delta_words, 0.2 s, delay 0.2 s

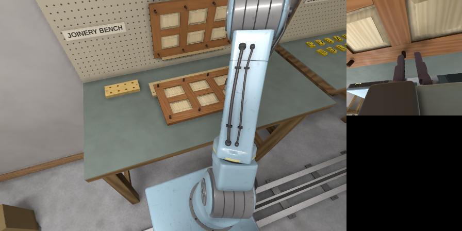R 257 584 528, -1 100 0, 95 1 31, 20. Base. Camera 634, 0 80 59, 100 0 0

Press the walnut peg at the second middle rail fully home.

R left 3 up 38 near 15 tipaway 0 B500500500
